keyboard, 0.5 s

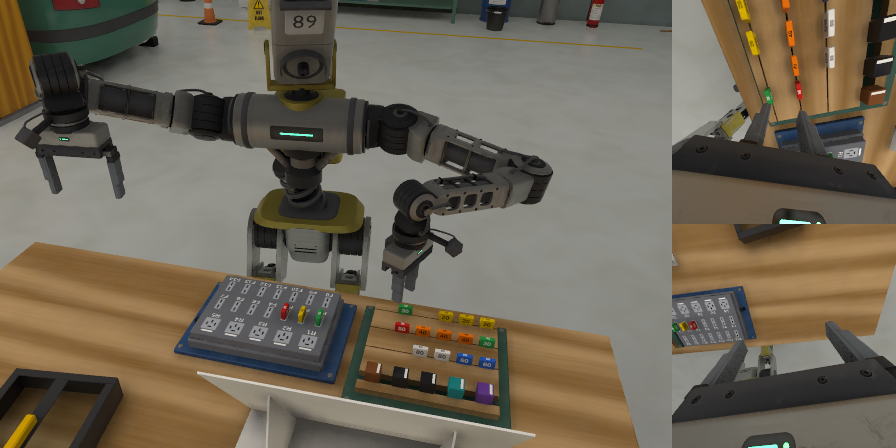R -442 475 835, 0 100 0, -99 0 12, 110. L 145 690 815, -1 100 0, -62 -1 -78, 37. Base. Camera 790, 1 55 84, 100 -1 0

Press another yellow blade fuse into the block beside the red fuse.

L> d79 f22 w4 q21
